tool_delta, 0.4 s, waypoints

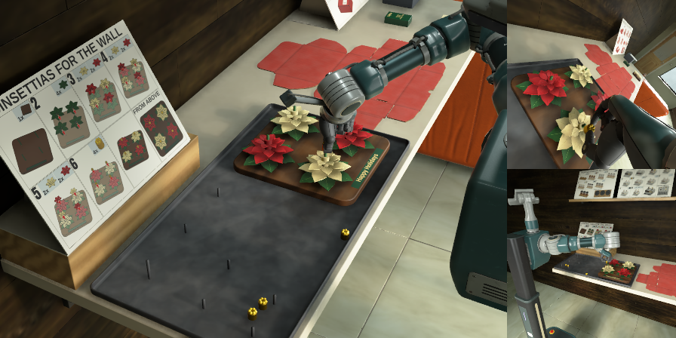R 158 846 1219, 0 100 0, 9 0 100, 4, tips 18 32 107, 18 59 108, 6 45 63, -10 43 56, -22 42 51. Base. Camera 955, 0 60 80, 100 1 0

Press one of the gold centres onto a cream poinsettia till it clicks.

R501517509499500500496t501509495i502490495m500500500r500500500l500500500 B500500500
